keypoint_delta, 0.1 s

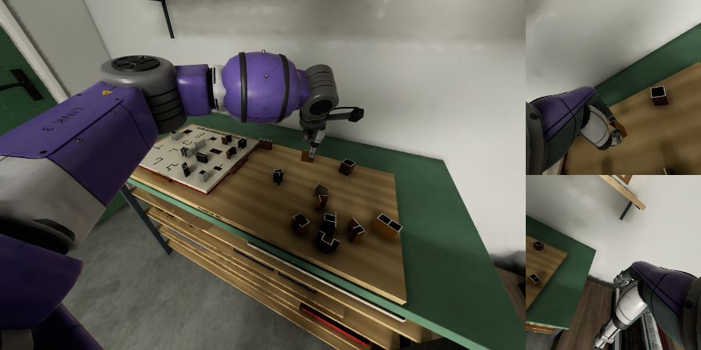R 422 27 -7, 0 100 0, 67 0 74, 96, tips 15 -12 123, 21 106 124, 4 106 125, -13 107 122. L 150 289 454, 0 100 0, -30 0 -95, 8, tips 15 -30 124, 16 -61 125, 7 -45 67, -10 -41 60. Base. Head 27 40. Camera 392, 0 64 77, 100 0 0

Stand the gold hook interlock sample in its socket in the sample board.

R500500500 L498499500502499507498499493t500495499i500505499m500500500r500500500 B500500500 E500500
